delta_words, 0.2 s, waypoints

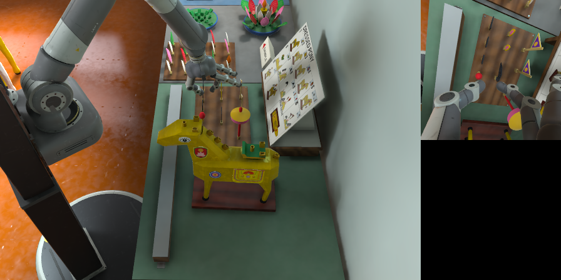R -27 1092 1144, 15 98 10, 97 -17 20, 23, tips 0 -24 176, 30 123 158, 0 22 178, -30 125 156. Base. Camera 1266, -1 78 63, 100 1 0

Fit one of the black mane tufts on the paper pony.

R left 10 down 42 away 25 tipaway 1 cw 7 close 1t500500500i500502498m500500500r500500500 B500500499
